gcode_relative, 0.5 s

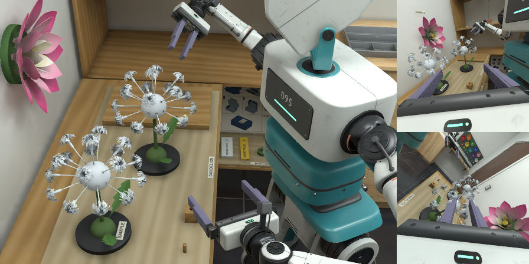R 227 -505 1130, 63 72 -29, 66 -30 69, 38. L 360 79 1064, -1 -98 -17, -100 1 0, 128. Base. Camera 781 881 1924, -33 -73 -60, -91 41 1

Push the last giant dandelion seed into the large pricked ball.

T1 G91 G1 X-6.3 Y-7.4 Z37.2
